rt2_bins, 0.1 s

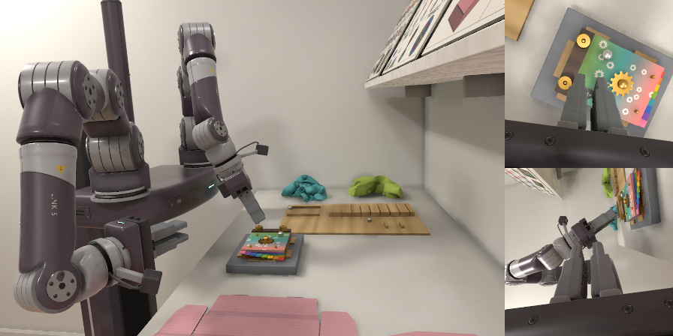R 290 -334 147, 26 97 2, 0 2 -100, 12. L 327 -43 91, 39 18 -90, 40 -92 0, 12. Base. Camera 658 -898 356, -36 92 -16, 93 36 -6

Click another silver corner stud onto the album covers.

0 128 128 128 128 128 128 224 126 126 126 128 128 128 255 128 128 128
